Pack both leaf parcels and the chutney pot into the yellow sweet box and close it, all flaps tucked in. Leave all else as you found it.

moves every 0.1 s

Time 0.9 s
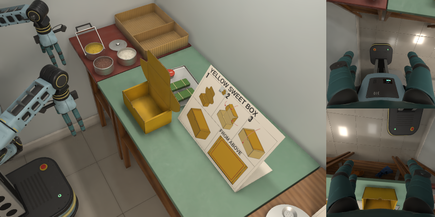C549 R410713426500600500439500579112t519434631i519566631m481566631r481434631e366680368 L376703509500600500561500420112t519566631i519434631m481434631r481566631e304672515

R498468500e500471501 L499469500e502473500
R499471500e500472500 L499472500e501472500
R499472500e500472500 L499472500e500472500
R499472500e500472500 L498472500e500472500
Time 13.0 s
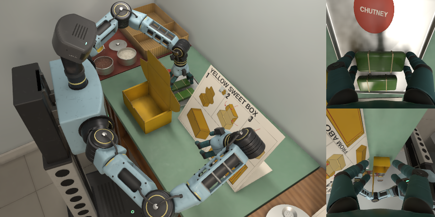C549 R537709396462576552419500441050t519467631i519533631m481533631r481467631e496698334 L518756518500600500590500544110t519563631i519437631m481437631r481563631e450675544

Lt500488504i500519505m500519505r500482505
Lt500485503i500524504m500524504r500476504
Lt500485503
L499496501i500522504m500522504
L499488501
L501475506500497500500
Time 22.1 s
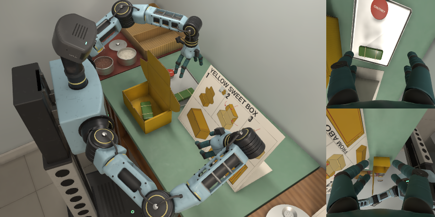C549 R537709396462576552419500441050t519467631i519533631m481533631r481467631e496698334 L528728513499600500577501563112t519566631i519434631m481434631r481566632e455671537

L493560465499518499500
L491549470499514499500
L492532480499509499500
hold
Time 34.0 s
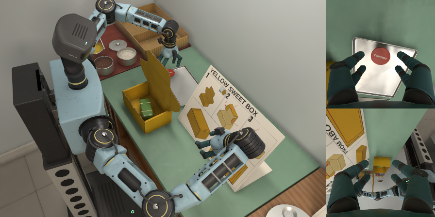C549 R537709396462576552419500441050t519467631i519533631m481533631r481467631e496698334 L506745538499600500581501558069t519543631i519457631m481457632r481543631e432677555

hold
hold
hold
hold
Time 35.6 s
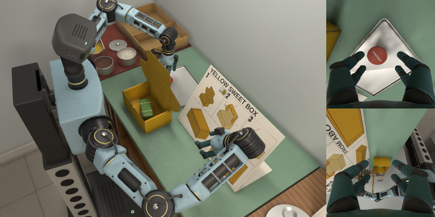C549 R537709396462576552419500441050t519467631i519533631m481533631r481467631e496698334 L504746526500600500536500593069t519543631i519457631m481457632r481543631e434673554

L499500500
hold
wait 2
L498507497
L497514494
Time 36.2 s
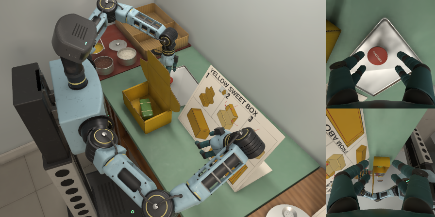C549 R537709396462576552419500441050t519467631i519533631m481533631r481467631e496698334 L504747526500600500536500593069t519543631i519457631m481457632r481543631e435674553

L497520493
L498522495
L498522498
L498519499499500499500
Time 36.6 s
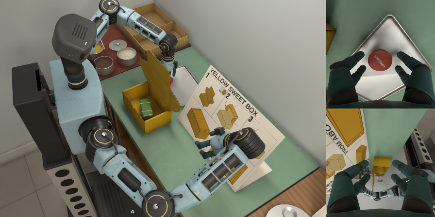C549 R537709396462576552419500441050t519467631i519533631m481533631r481467631e496698334 L504754524500600500536500593069t519543631i519457631m481457632r481543631e436676553

L498513500
hold
hold
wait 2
Lt500494500i500506500m500505500r500495500
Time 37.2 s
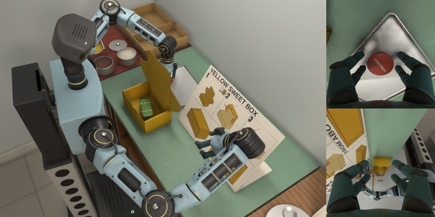C549 R537709396462576552419500441050t519467631i519533631m481533631r481467631e496698334 L503757524500600500536500593069t519543631i519457631m481457632r481543631e437677554

Lt500488500i500512500m500511500r500489500
Lt500488500r500489500
Lt500488500i500512500m500511500r500488500
Lt500488500i500512500m500512500r500488500
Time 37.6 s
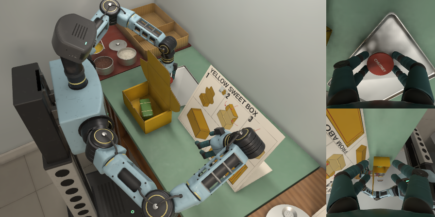C549 R537709396462576552419500441050t519467631i519533631m481533631r481467631e496698334 L503757524500600500536500593046t519530631i519468631m481467632r481533632e437677554

Lt500495500i500510500m500512500r500488500
Lt500498500i500502500m500506500r500494500
Lt500496499i500505499m500505499r500496499
Lt500490497i500512496m500512496r500488496
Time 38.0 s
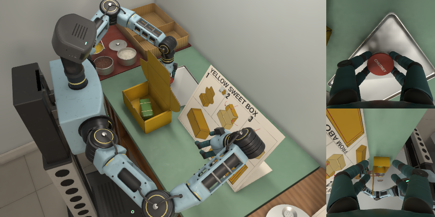C549 R537709396462576552419500441050t519467631i519533631m481533631r481467631e496698334 L503757524500600500536500593036t519526632i519473632m481472632r481527632e437677554

Lt500488497i500516495m500516495r500484495
L499498500t500490497
L499491500
L499481501m500516495
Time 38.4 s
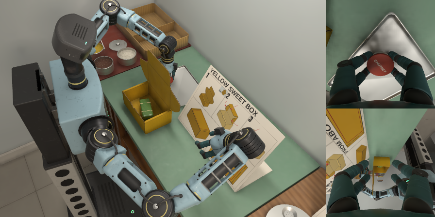C549 R537709396462576552419500441050t519467631i519533631m481533631r481467631e496698334 L504756524500600500536500593032t519523631i519475631m481473631r481526631e436677554

L498466506500499500500i500515496r500485495e493487499
L497452512500497500500t500491498m500517495r500484495
L495440520500495500500t500490497
L491433526500494501500t500489497i500517495m500519494r500482494
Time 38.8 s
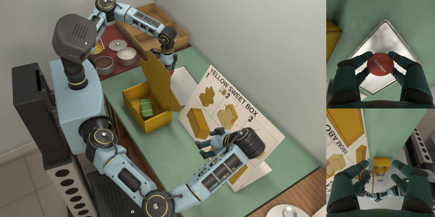C549 R537709396462576552419500441050t519467631i519533631m481533631r481467631e496698334 L503743527501600500533500594031t519523631i519475631m481474631r481525631e432673554

L484430527500493501500t499488496i500519493m500521493r500480493
L477429525500492501500
L468430519500491501500i500519494e468486503
L460433511500490501500e467487502
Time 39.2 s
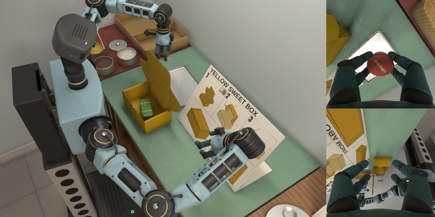C549 R537709396462576552419500441050t519467631i519533631m481533631r481467631e496698334 L497720535501600499525500597030t519523630i519476630m481474631r481525631e423668556

L452439499500490501500
L445446488500489501500
L441457476500489501500
L440468466500489501500
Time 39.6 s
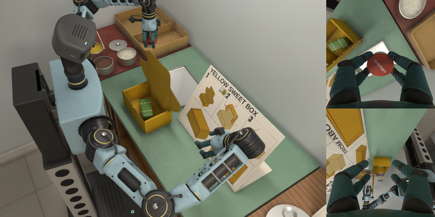C549 R537709396462576552419500441050t519467631i519533631m481533631r481467631e496698334 L481702533501600499513500599030t519523630i519476630m481474631r481525631e410667557

L443481455500489502500
L448493446500489502500e483496498
L458506439500489502500e492489495
L469517434500489502500e503482492
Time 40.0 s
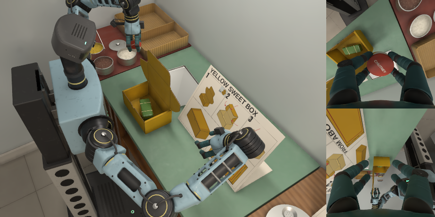C549 R537709396462576552419500441050t519467631i519533631m481533631r481467631e496698335 L466698519501600500503500600030t519523630i519476630m481474631r481525631e403666557

L482528433499490502500e516475487
L494537433499490501500
L507543436498491501500
L517547440498492501500
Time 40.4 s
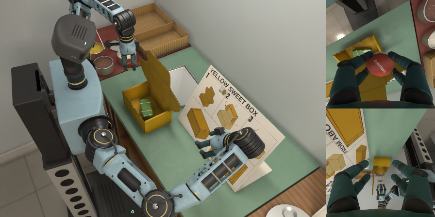C549 R537709396462576552419500441050t519467631i519533631m481533631r481467631e496698335 L462709496500600502490498599030t519523630i519476630m481474631r481525631e411657551

L526548445498493500500
L532548450498494500500
L531544458498495499500
L528536467e546494469
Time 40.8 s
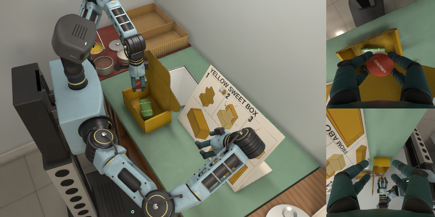C549 R537709396462576552419500441050t519467631i519533631m481533631r481467631e496698335 L472724479499600502483498598030t519523630i519476630m481474631r481525631e431649540

L518524479
L509513489498499499500
hold
hold
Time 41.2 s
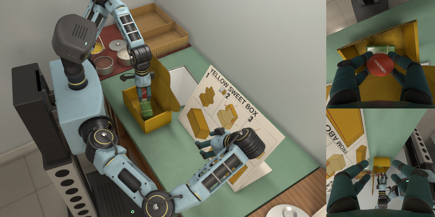C549 R537709396462576552419500441050t519467631i519533631m481533631r481467631e496698334 L476730474499600501481499598030t519523630i519476630m481474631r481525631e438649534

L499500500
hold
L499501501
L502506502500500499500
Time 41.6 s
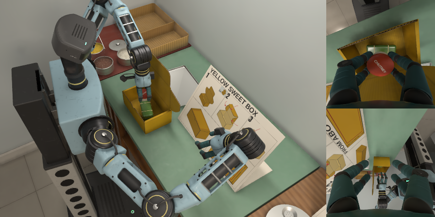C549 R537709396462576552419500441050t519467631i519533631m481533631r481467631e496698334 L477730474499600500481500598030t519523630i519476630m481474631r481525631e438649535

L504514504
L505526504
L503535503499500499500
L501537502
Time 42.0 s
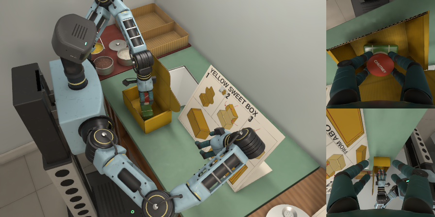C549 R537709396462576552419500441050t519467631i519533631m481533631r481467631e496698334 L479738475500600500481500598030t519523630i519476630m481474631r481525631e441651534

L499533501
L498525501
L498517501
L499510501
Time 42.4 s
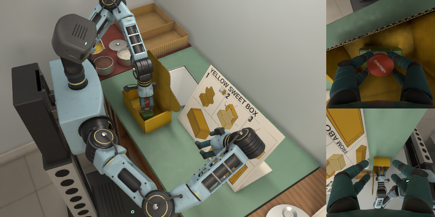C549 R537709396462576552419500441050t519467631i519533631m481533631r481467631e496698334 L478747475500600499481501598030t519523630i519476630m481474631r481525631e446653533

hold
hold
L499500500
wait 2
Lt500493499i500511497m500513497r500488497
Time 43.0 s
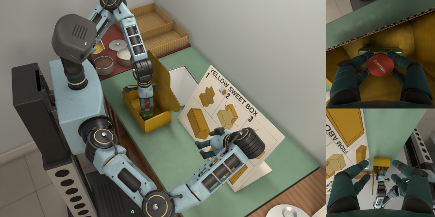C549 R537709396462576552419500441050t519467631i519533631m481533631r481467631e496698334 L479747475501600499481501598030t519523630i519476630m481474631r481525631e446653533

Lt500499500i500502500m500502500r500498500
Lt500502500i500498500m500498500r500502500
Lt500503500i500496500m500496500r500503500
Lt500508500i500492500m500493500r500507500
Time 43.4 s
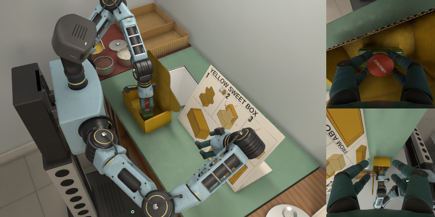C549 R537709396462576552419500441050t519467631i519533631m481533631r481467631e496698334 L479747475501600499481501598035t519525631i519474631m481471631r481528631e446653533

Lt500516500i500485500m500486500r500514500
Lt500513500i500488500m500490500r500511500
Lt500507500i500493500m500494500r500507500
Lr500502500
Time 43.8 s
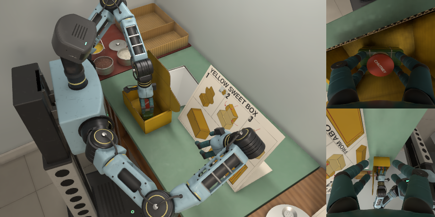C549 R537709396462576552419500441050t519467631i519533631m481533631r481467631e496698334 L479747475501600499481501598061t519539631i519461631m481461631r481539631e446653533

hold
L499497501
L499489501
L497477502500501500500
L494462504500502499500
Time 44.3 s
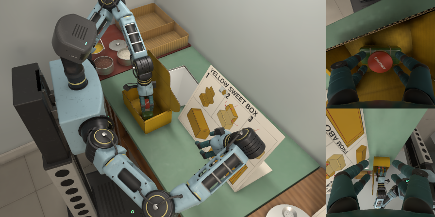C549 R537709396462576552419500441050t519467631i519533631m481533631r481467631e496698334 L479744475501600499481501598061t519539631i519461631m481461631r481539631e445653534

L488450508499505498500
L479442516498509496500
L472439524497514494500
L468439533497518492500
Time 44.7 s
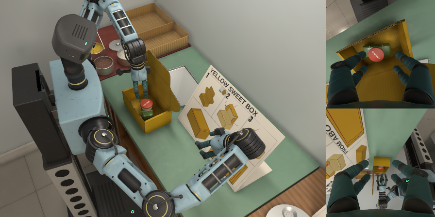C549 R537709396462576552419500441050t519467631i519533631m481533631r481467631e496698334 L473725480506600496492504600061t519539631i519461631m481461631r481539631e430651542

L468441540496521490500
L472444546496524489500
L480448552495527488500
L491454558495529488500
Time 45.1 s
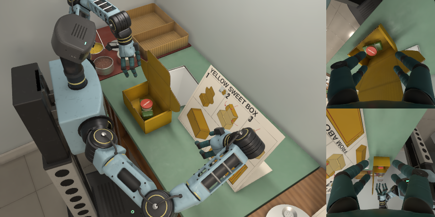C549 R537709396462576552419500441050t519467631i519533631m481533631r481467631e496698335 L465706494517598487520510598061t519539631i519461631m481461631r481539631e407664556

L503460563495530487500
L516469566495530486500
L528479566495530486500
L539489564495530486500
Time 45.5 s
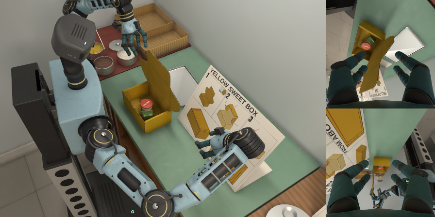C549 R537709396462576552419500441050t519467631i519533631m481533631r481467631e496698335 L471696514525593472552511584061t519539631i519461631m481461631r481539631e396679560

L548498560495528486500
L555505554496527486500
L560511548496525486500
L564516543496524486500
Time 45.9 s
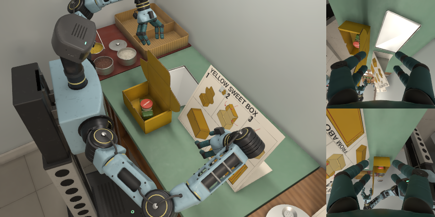C549 R537709396462576552419500441050t519467631i519533631m481533631r481467631e496698335 L489697531527587458577507564061t519539631i519461631m481461631r481539631e402679561

L567520537496523487500e550485495
L569523531496522487500e559488492
L567523525497520488500
L559522518498516489500
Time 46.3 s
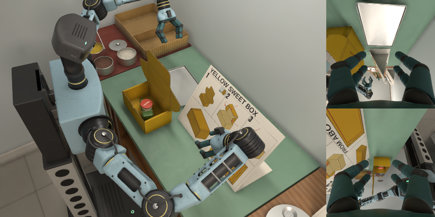C549 R537709396462577552419500441050t519467631i519533631m481533631r481467631e496698334 L508703540525581448590501544061t519539631i519461631m481461631r481539631e420675559

L546518511498512491500
L528512506499507494500
L514506502
hold
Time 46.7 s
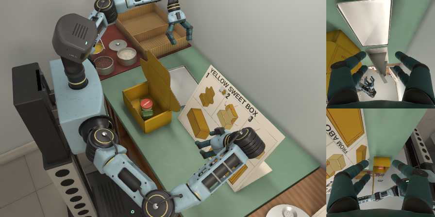C549 R537709396462576552419500441050t519467631i519533631m481533631r481467631e496698334 L520707543525578443594495534061t519539631i519461631m481461631r481539631e432676555

hold
hold
hold
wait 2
B494499504
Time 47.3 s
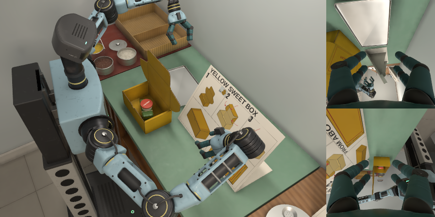C549 R537709396462576552419500441050t519467631i519533631m481533631r481467631e496698334 L520708543525579444594494534061t519539631i519461631m481461631r481539631e432676555

B481498512
B467497521
B455496529
B447495534
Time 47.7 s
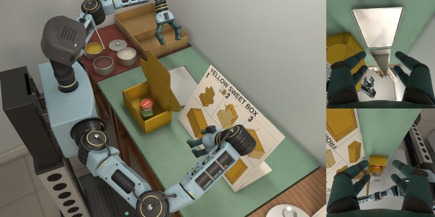C549 R530709397459576550422500437050t519467631i519533631m481533631r481467631e489698333 L507708544528579445592495539061t519539631i519461631m481461631r481539631e412676551

B444494536
B446494535
B452495531
B462496525
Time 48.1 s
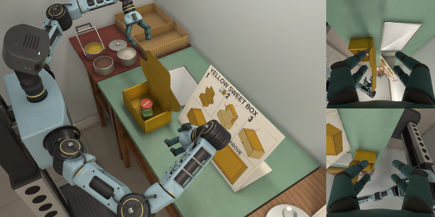C549 R510709399454576545429500429050t519467631i519533631m481533631r481467631e479698332 L471707542534578448587494548061t519539631i519461631m481461631r481539631e380676539

B475498516
B489499507
hold
hold
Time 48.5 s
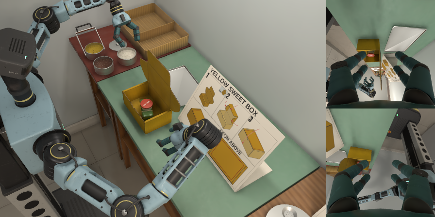C549 R503709399453576544432500426050t519467631i519533631m481533631r481467631e476698331 L459708540536579450585494552061t519539631i519461631m481461631r481539631e371676535

hold
hold
hold
hold
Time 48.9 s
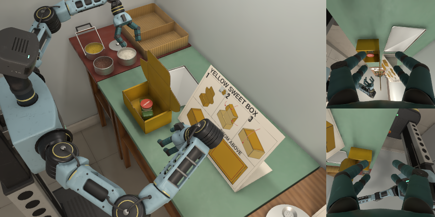C549 R504709399453576544432500426050t519467631i519533631m481533631r481467631e476698331 L459708540536579450585494552061t519539631i519461631m481461631r481539631e371676536

hold
hold
hold
hold
